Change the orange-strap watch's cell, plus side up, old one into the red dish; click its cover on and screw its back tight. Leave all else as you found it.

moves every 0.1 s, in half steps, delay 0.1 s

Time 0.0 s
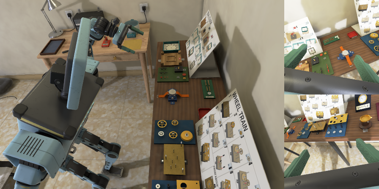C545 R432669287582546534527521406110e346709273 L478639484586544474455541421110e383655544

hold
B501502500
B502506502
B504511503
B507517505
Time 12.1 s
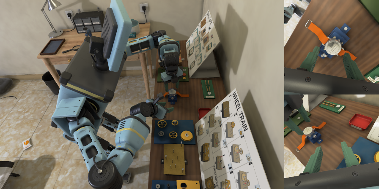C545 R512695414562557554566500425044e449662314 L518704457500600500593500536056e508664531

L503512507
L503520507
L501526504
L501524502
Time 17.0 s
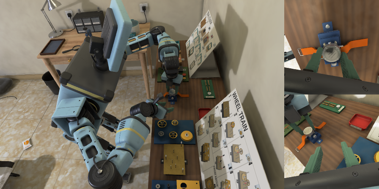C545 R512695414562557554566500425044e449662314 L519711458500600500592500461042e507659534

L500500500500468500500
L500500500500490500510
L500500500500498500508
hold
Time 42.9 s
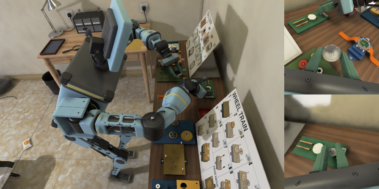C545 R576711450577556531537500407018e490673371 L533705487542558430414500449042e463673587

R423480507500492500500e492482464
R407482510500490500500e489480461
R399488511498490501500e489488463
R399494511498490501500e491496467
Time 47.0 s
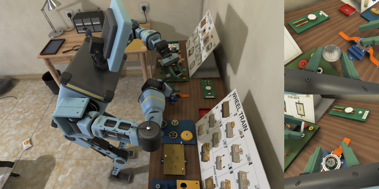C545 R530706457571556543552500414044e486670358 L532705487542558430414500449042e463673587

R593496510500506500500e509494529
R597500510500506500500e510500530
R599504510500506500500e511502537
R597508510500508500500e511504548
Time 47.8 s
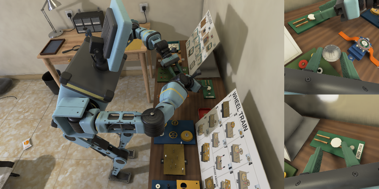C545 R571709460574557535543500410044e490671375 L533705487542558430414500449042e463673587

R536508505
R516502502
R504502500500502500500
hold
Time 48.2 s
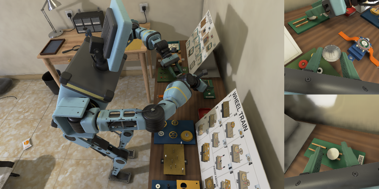C545 R578710461574557535542500409044e491672381 L533705487542558430414500449042e463673587

hold
R500506500500500500495
R501512502
R501516502
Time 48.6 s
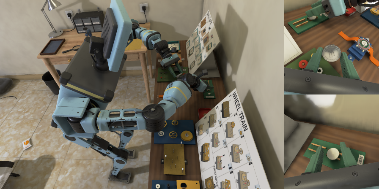C545 R578711461575557534542500409039e491672382 L533705487542558430414500449042e463673587

R501518502
R500514500
R500506500
hold
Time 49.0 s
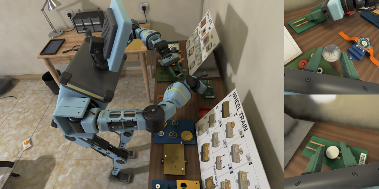C545 R578714461575557534542500409039e491674382 L533705487542558430414500449042e463673587

R500500500500500500491
hold
hold
R500500500500500500491
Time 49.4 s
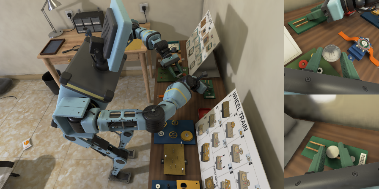C545 R578714461575557534542500409030e491674382 L533705487542558430414500449042e463673587

hold
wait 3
R500496500
R500492500
R496484500
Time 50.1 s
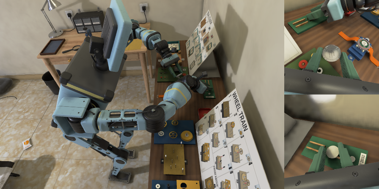C545 R578714461575557534542500409029e491674382 L533705487542558430414500449042e463673587

R486478497500498500500
R466474496
R444476495500496500500
R421478491500494500500e493480445
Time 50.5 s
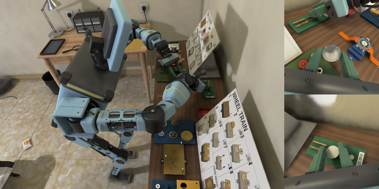C545 R574709461574557535542500409029e491672379 L533705487542558430414500449042e463673587

R405482489500492500500e491482439
R398486487500492500500e489488446
R396492488500494500500e488494449
R396498488500492500500e488496460
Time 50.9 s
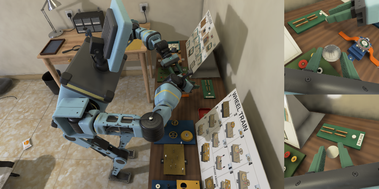C545 R555706459573557539547500412029e489669367 L532705487542558430414500449042e463673587

R396506488498492501500e489502461
R403506490498494501500e491502473
R413510492499494503500e493506477
R437506493e495504487
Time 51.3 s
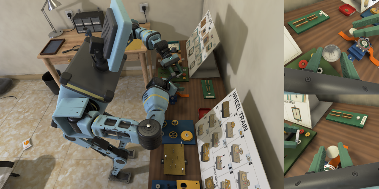C545 R533706457571557542551500414029e486669359 L532705487542558430414500449042e463673587

R460506497500498500500e498504490
R482504499500498500500
R496500500
hold
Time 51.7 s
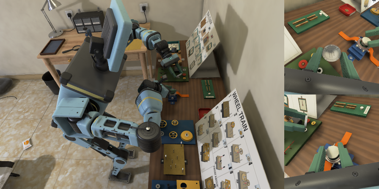C545 R523707457569557544553500415029e486670356 L533705487542558430414500449042e463673587

hold
R500506500
R500510500
R501512502
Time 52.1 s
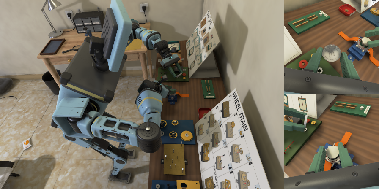C545 R523708457569557544554500416029e486670356 L533705487542558430414500449042e463673587

R501512502
R500512500
R500510500
R500510500
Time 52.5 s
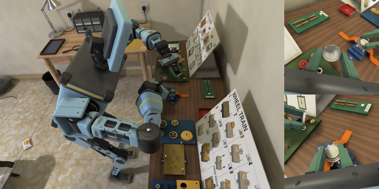C545 R523710457569557544554500416029e486672357 L532705487542558430414500449042e463673587

R500514500
hold
R502514499
hold
hold
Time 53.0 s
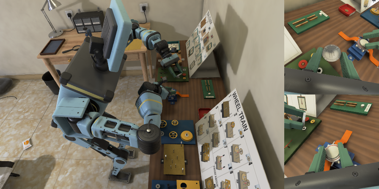C545 R523710457570556545554500416029e486673356 L532705487542558430414500449042e463673587

R502510499
R500504500
R500502500
R500500500
hold
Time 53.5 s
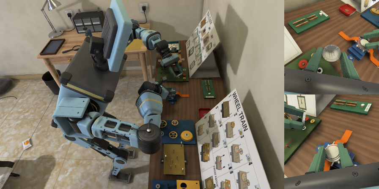C545 R523710457569557544554500416029e486673356 L533705487542558430414500449042e463673587

hold
R500500500500500500511
hold
hold
hold
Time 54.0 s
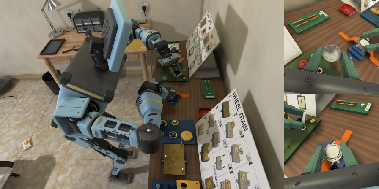C545 R523710457569557544554500416040e486673356 L533705487542558430414500449042e463673587

R502498499
R502494499
R499488496 L499500498500496504500
R496480491500498500500e496478489 L498498494499490513500
R494476474500492500500e485472467 L496494484498480527500
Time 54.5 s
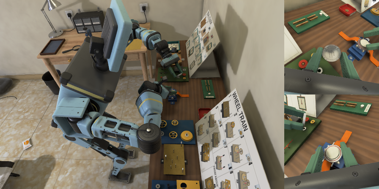C545 R523709457569557544554500416040e486672356 L532705487542558430415499448042e463673587

R488474453500484500500e469474433 L492490475497468540500
R484476433500480500500e452474414 L487488468498456553500
R479478422500478500500 L487488467498448559500
R477478417499474498500 L486488465499440561500
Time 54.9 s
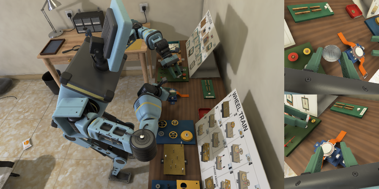C545 R520703447565557551562500421040e479666343 L531703482538569438432475430042e471671582

R476484413498472501500e411470402 L483492464501434562500e574476442
R477480412498474501500e405460415 L482492462503428561500e572466437
R479480416500476500500e407468430 L482496462505424556500e569464429
R480480430500478500500e421478448 L482500462508420551500e567468426
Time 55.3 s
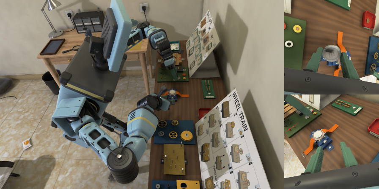C545 R515699428554558562575500434040e460660323 L527701474528585455489457411042e486666570

R487486451500484500500e443486467 L482506462511418548500e561470421
R493492473500490500500e469494482 L483508464513416542500e550470415
Re489498494 L483510464517414536500e545472415
L483512464519418531500e539476415
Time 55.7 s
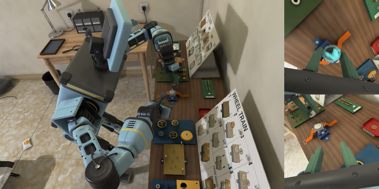C545 R512695417546557568583500444040e447656314 L523702466516596477556472422042e499659553

R500502500 L483512468519426525500e530484425
L486510476516440519500e521488440
L491508482512458513500e512490461
L496504489507474506500
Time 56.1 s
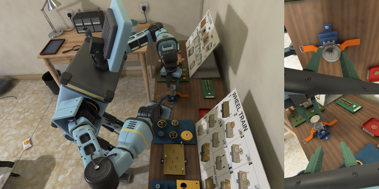C545 R512695417546557568583500444040e447656314 L520704459503600497592496462042e505655537

hold
L500500500501498502500
hold
hold
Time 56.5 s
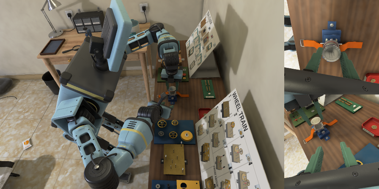C545 R512696417546557568583500444040e447656314 L519705458500600500596500473042e506654533

L500506500
L500512500
L497518499
L497524499
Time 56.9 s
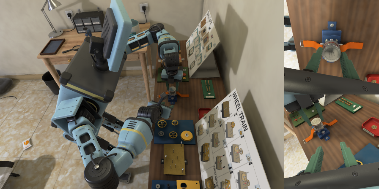C545 R512696417546557568583500444040e447656314 L519706458500600500596500473042e506655533

L499524498
L500518500
L500510500
L500504500500504500500
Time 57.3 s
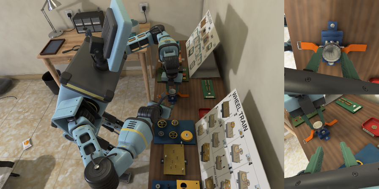C545 R512696417546557568583500444040e447656314 L519711458500600500596500473042e507657533

L500502500500528500500
L500502500500558500500
L500502500500584500500
L500502500501600502500
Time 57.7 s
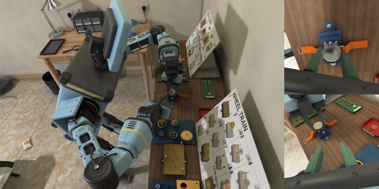C545 R512696417546557568583500444040e447656314 L519711458500600500588500452042e507658534

L500502500501606502500
L500502500501606502500e501506502
L500502500501606502500
L500502500501606502500
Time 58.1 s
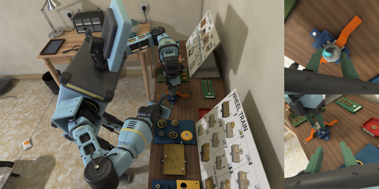C545 R512696417546557568583500444040e447656314 L519711458500600500530500405042e507660534

L500502500501606502500
L500502500500606500500e501506497
L500502500500608500500
L500502500500608500500
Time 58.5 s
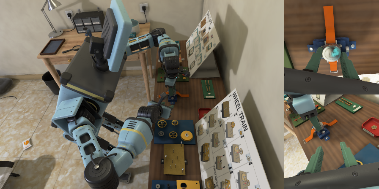C545 R512695417546557568583500444040e447656314 L519711458500600500452499412042e507662534

L500502500500606500500
L500502500500606500500e500502500
L500502500500608500500
L500502500501608502500
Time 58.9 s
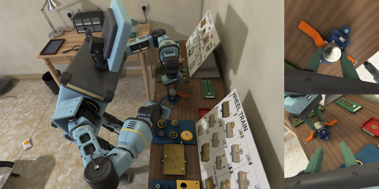C545 R512695417546557568583500444040e447656314 L519711458500600500403500474042e508663534

L500502500503606501500
L500502500500606500500
L498502501501606502500
L498502501501608502500e500500500
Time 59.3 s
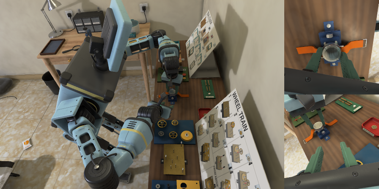C545 R512696417546557568583500444040e447656314 L519711458500600500414500552042e508665533

L498502501501608502500
L498502501501606502500
L498502501501606502500
L498502501503608501500
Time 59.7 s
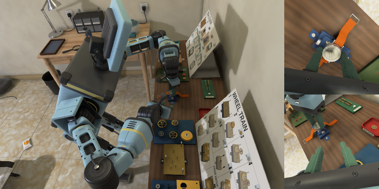C545 R512696417546557568583500444040e447656314 L519711458501600500478500598042e508666533

L498502501503608501500
L498502501503606501500
L498502501503606501500e501500497
L499502503503604501500
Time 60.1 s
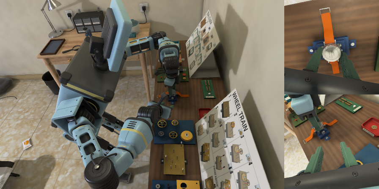C545 R512696417546557568583500444040e447656314 L519711458500600499555500584042e508668533

L499502503502584499500
L499502503502560499500
L499500503502532499500
L499500503502510499510
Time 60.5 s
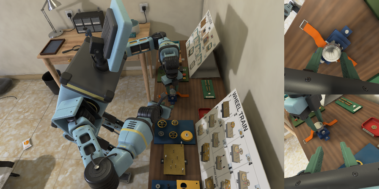C545 R512696417546557568583500444040e447656314 L519711458500600499594500535042e508668533

L499500503502500499508
hold
L502500499500500500500
L501500497500496500500
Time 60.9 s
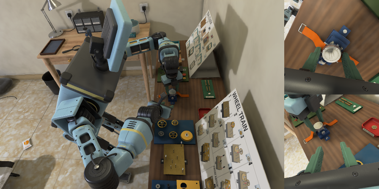C545 R512695417546557568583500444040e447656314 L519711458500600500595500531050e508668533

L500500500500470500500
L500500500500442500500
L500500500500418500500e499490503
L500500500500402500500
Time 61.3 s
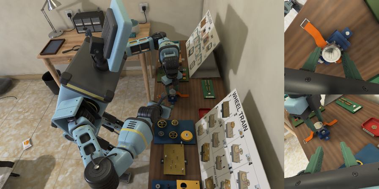C545 R512696417546557568583500444040e447656314 L519712458500600500586500551050e508668533

L500498500499396498500
L500500500499394498500
L500500500500394500500
L500500500500394500500e500494500
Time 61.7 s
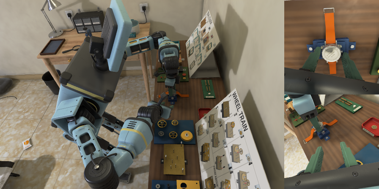C545 R512696417546557568583500444040e447656314 L519711458501600500527500596050e508667533

L500500500500394500500
L500500500499394498500
L500500500499396498500e499494503
L500500500500396500500
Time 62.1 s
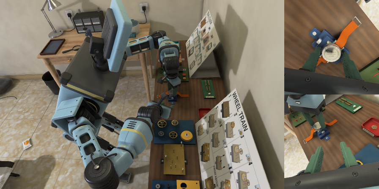C545 R512695417546557568583500444040e447656314 L519711458500600500450500586050e508666533

L500500500500394500500
L500500500499394498500e499492503
L500500500499394498500
L500500500500394500500
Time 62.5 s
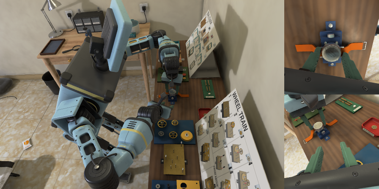C545 R512696417546557568583500444040e447656314 L519712458500600500403500525050e508665533

L500500500500394500500e498490505
L500500500499394498500
R500500500 L500500500499396498500
L500500500500398500500
